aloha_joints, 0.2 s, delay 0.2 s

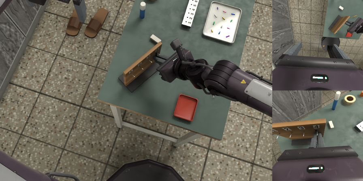R joints 86 7 -114 79 -21 -8 -81, 556 173 80, 34 61 -72, 87 -49 -1, 4. L joints -15 145 15 87 -84 52 106, 457 412 410, 0 0 -100, 0 -100 0, 110. Torso joints 784. Camera 192 151 925, 26 7 -96, 31 -95 2
[-0.260, 2.524, 0.268, 1.523, -1.466, 0.913, 1.843, 1.00, 1.497, 0.130, -1.988, 1.383, -0.373, -0.142, -1.413, 0.04, 0.784]

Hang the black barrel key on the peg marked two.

[-0.260, 2.520, 0.270, 1.529, -1.462, 0.908, 1.850, 1.00, 1.525, 0.166, -2.008, 1.440, -0.361, -0.151, -1.396, 0.04, 0.786]
